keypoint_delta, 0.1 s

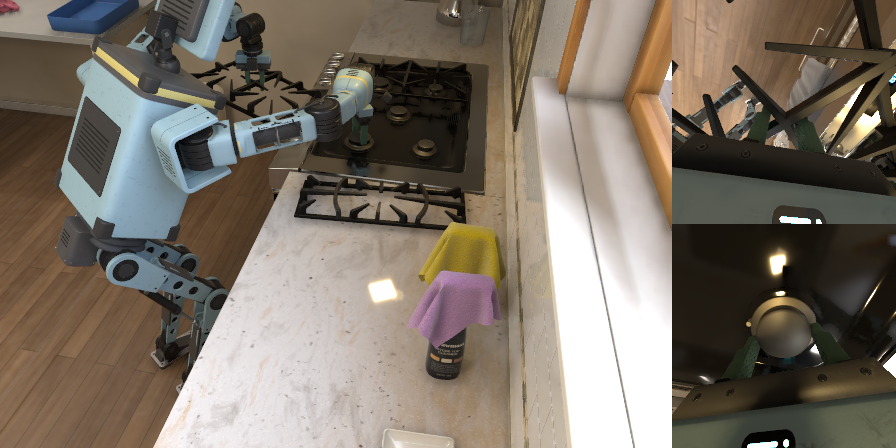R 84 988 1714, 0 100 0, 28 0 -96, 72. L -266 897 1875, 0 100 0, 100 0 -2, 33. Base. Camera 997, 0 62 78, 100 -1 0

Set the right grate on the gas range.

R499501499495500511504500487 L500490498480501502517500501 B500500500
